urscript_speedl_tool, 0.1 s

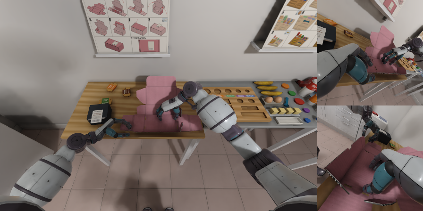R 60 696 447, -3 100 -9, -100 -3 0, 70, tips 22 12 153, 30 103 155, 6 103 155. L -180 674 345, 91 41 -4, -3 -1 -100, 30, tips 21 -33 153, 30 -83 155, 6 -83 154. Base. Head 0 52. Camera 720, 0 79 62, 100 0 0

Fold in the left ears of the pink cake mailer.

speedl(in_tool([0.000, 0.000, 0.000, 0.00, 0.00, 0.00]), a=5) # right
rq_move(105) # right
set_thumb([0.000, 0.000, 0.000]) # right
set_index([0.000, 0.000, 0.000]) # right
set_middle([0.000, 0.000, 0.000]) # right
speedl(in_tool([0.000, 0.000, 0.000, 0.00, 0.00, 0.00]), a=5) # left
rq_move(190) # left
set_thumb([0.000, 0.000, 0.000]) # left
set_index([0.000, 0.000, 0.000]) # left
set_middle([0.000, 0.000, 0.000]) # left
set_base([0.000, 0.000, 0.00])
set_head([0.00, 0.00])
